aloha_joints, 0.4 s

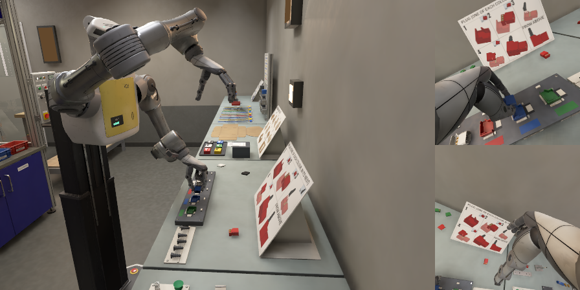R joints 100 47 -59 107 -104 99 -102, 541 -24 1334, 0 0 -100, 100 0 0, 104, tips 9 -10 133, 25 112 135, 7 113 135, -11 113 131. L joints 8 23 -61 132 -17 -97 80, 415 68 926, 5 -20 -98, -97 -24 0, 11, tips 16 -32 134, 16 -69 135, 7 -49 67, -11 -47 60. Torso joints 851. Base. Camera 878 -979 1475, -31 90 -30, 95 32 -3
[0.143, 0.410, -1.062, 2.305, -0.296, -1.697, 1.396, 0.10, 0.016, -0.032, 0.134, 0.016, -0.069, 0.135, 0.007, -0.049, 0.067, -0.011, -0.047, 0.060, 1.753, 0.822, -1.031, 1.863, -1.820, 1.721, -1.772, 1.00, 0.009, -0.010, 0.133, 0.025, 0.112, 0.135, 0.007, 0.113, 0.135, -0.011, 0.113, 0.131, 0.851, 0.000, 0.000, 0.000]

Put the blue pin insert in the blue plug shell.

[0.117, 0.418, -1.051, 2.310, -0.295, -1.638, 1.416, 0.00, 0.014, -0.053, 0.127, 0.020, -0.051, 0.128, 0.007, -0.049, 0.067, -0.011, -0.047, 0.060, 1.753, 0.822, -1.031, 1.863, -1.820, 1.721, -1.771, 1.00, 0.009, -0.010, 0.133, 0.025, 0.112, 0.135, 0.007, 0.113, 0.135, -0.011, 0.113, 0.131, 0.851, 0.000, 0.000, 0.000]
